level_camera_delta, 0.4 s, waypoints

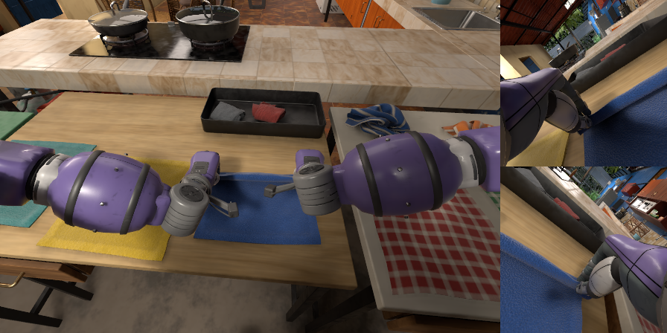R 138 458 366, 13 96 26, 14 -28 95, 0, tips 13 38 125, 17 53 126, 4 52 126, -12 47 122. L -93 457 374, 1 89 45, -3 45 -89, 1, tips 13 -37 125, 19 -54 126, 4 -53 126, -13 -48 122. Base. Head 0 49. Camera 1305, 0 75 66, 100 0 0

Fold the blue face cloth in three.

R500512485500501498500t505526490i502483493m501492496r500499500 L499513486501500500499t504475490i500518493m500507496r500501500 B500500500 E500500
